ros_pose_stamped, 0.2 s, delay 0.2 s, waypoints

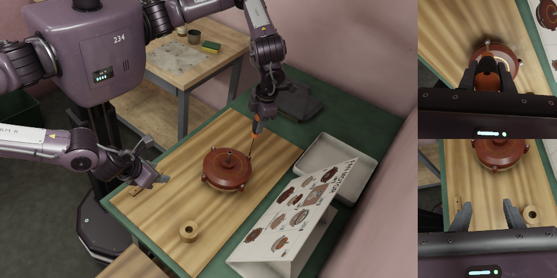R 419 -55 209, 0 67 -74, 100 0 0, 52. L 495 302 236, 0 0 -100, 85 -53 0, 32. Base. Camera 865 -371 924, -45 53 -72, 70 71 8
right_pose: {position: {x: 0.4192, y: -0.0547, z: 0.2094}, orientation: {x: -0.661, y: -0.659, z: -0.253, w: 0.255}}
right_gripper: {position: 0.0519}
left_pose: {position: {x: 0.4949, y: 0.3022, z: 0.2355}, orientation: {x: 0.874, y: 0.486, z: -0.002, w: 0.001}}
left_gripper: {position: 0.0322}
base: {forward: 0.0000, left: 0.0000, turn_left: 0.000}

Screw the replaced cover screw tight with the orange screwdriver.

right_pose: {position: {x: 0.4193, y: -0.0547, z: 0.2099}, orientation: {x: -0.663, y: -0.657, z: -0.254, w: 0.254}}
left_pose: {position: {x: 0.4942, y: 0.3026, z: 0.2353}, orientation: {x: 0.744, y: 0.668, z: -0.002, w: 0.001}}
left_gripper: {position: 0.0000}
base: {forward: 0.0001, left: 0.0003, turn_left: 0.000}
